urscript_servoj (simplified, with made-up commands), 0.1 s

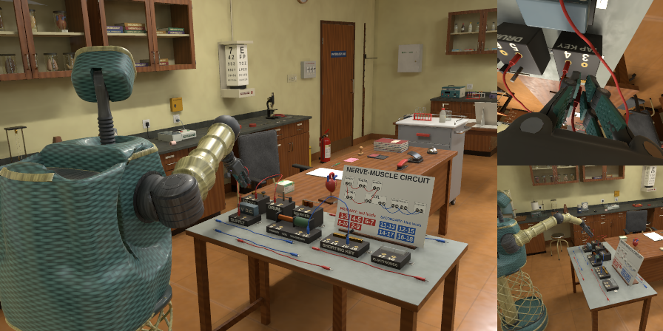R joints 107 -11 32 48 -68 -52 80, 1064 79 178, 52 -23 -82, 42 91 1, 11. Torso joints 679. Base. Camera -900 -942 817, 87 44 -24, 44 -90 -4
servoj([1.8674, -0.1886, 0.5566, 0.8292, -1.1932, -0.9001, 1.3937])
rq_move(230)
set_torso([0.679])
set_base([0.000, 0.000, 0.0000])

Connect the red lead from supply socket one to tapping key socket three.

servoj([1.8260, -0.2101, 0.5281, 0.7780, -1.2022, -0.8952, 1.4055])
rq_move(254)
set_base([0.000, 0.000, 0.0002])
